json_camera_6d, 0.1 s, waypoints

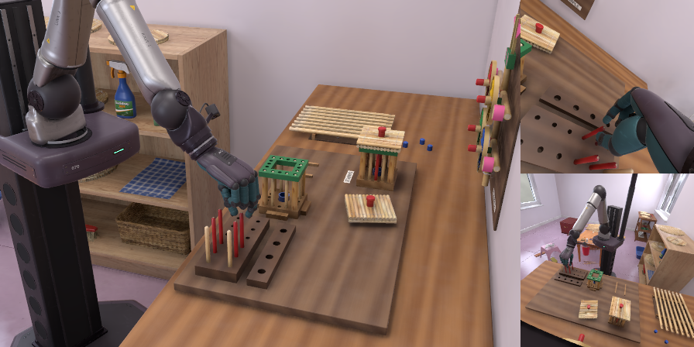R -37 72 1097, 8 90 42, 91 10 -40, 7, tips 16 32 125, 15 63 125, 6 44 74, -10 40 66, -21 39 60. Base. Camera 684, 0 -89 -45
{"arm": {"position": [-0.037, 0.072, 1.097], "rotation": [0.401, -0.414, 0.817, 0.913, 0.102, -0.396], "gripper": 0.007, "thumb": [0.016, 0.032, 0.125], "index": [0.015, 0.063, 0.125], "middle": [0.006, 0.044, 0.074], "ring": [-0.010, 0.040, 0.066], "little": [-0.021, 0.039, 0.060]}, "base": [0.000, 0.000, 0.000]}

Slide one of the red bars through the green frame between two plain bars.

{"arm": {"position": [-0.037, 0.074, 1.098], "rotation": [0.401, -0.414, 0.817, 0.912, 0.102, -0.396], "gripper": 0.007, "thumb": [0.015, 0.032, 0.125], "index": [0.015, 0.063, 0.125], "middle": [0.007, 0.044, 0.074], "ring": [-0.010, 0.040, 0.065], "little": [-0.021, 0.039, 0.060]}, "base": [0.000, 0.000, 0.000]}
